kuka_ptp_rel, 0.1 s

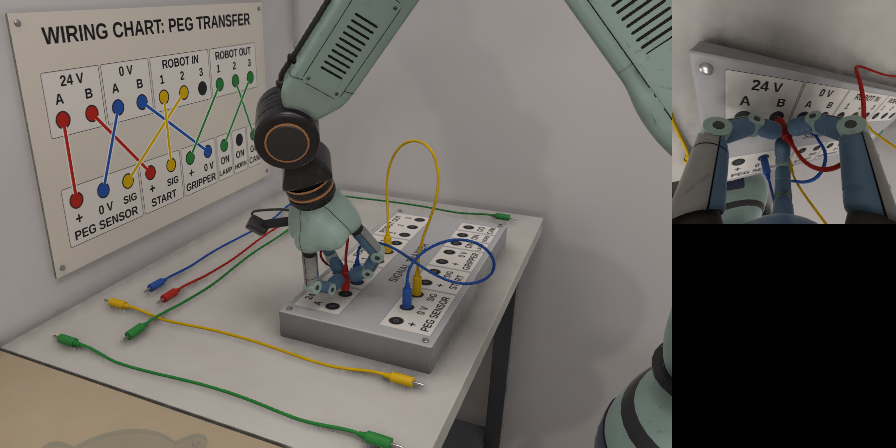R joints 2 23 112 -31 48 131, 396 -110 61, -14 -38 -91, -31 -86 41, 11, tips 0 -12 130, 13 6 132, -14 6 132. Torso joints 255. Base. Camera 139 612 436, 33 -87 -36, -94 -35 -1

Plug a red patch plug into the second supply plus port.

PTP_REL {A1 1.91, A2 -1.09, A3 0.85, A4 4.22, A5 -2.45, A6 -5.12}
GRIP(11.0)
